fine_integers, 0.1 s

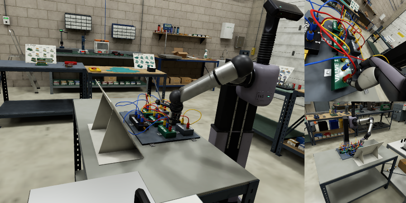R 109 -482 85, -8 -13 -99, -87 50 0, 8, tips 13 25 104, 13 54 105, 5 37 59, -8 34 54. Base. Camera 1104 -745 503, -95 15 -29, 13 99 8
10922,-48164,8531,15028,-26034,1096,797,1278,2484,10393,1347,5403,10505,532,3679,5935,-839,3418,5442,0,0,0

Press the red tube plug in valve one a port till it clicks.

11848,-46655,11243,15150,-26248,921,1238,1278,2184,10393,1247,5603,10505,530,3721,6070,-844,3423,5438,-13,2,1
